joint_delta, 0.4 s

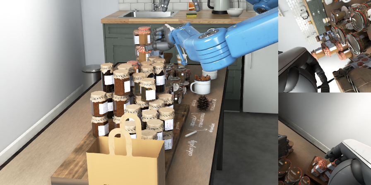R joints 52 58 -25 113 58 -96 32, 718 -419 465, 0 0 -100, 100 0 0, 136, tips 21 -15 175, 30 148 177, 6 149 178, -18 150 173, -40 147 146. L joints 68 17 -87 92 4 -29 -12, 851 -213 307, 94 -16 -29, 17 99 2, 0, tips 25 -54 154, 27 -75 157, 10 -62 94, -14 -59 84, -30 -57 76. Torso joints 465. Camera 423 1662 728, 23 -92 -31, -97 -23 -4

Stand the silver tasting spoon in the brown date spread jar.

L593460406451662484461501t500496499i501504497m500500500r499499500l501500500
